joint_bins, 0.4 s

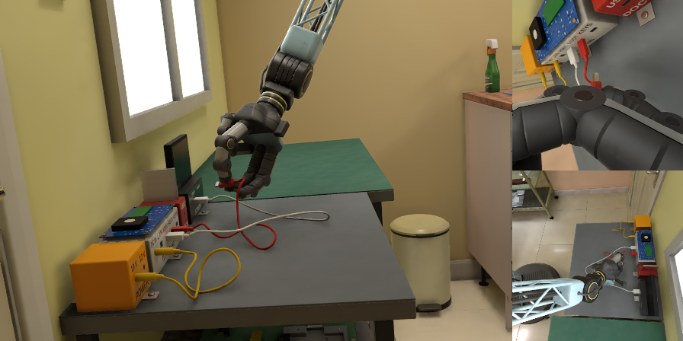R joints 51 70 29 93 -107 -20 -152, 830 -230 906, 63 40 -66, -50 -45 -74, 2, tips 0 -14 164, 30 -54 61, 0 12 172, -30 19 178. Torso joints 683. Camera 1006 782 1126, -22 -96 -20, -97 24 -10

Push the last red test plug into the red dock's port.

134 165 126 83 114 66 146 0 128 128 128 128 128 128 128 128 128 128 128 128 128
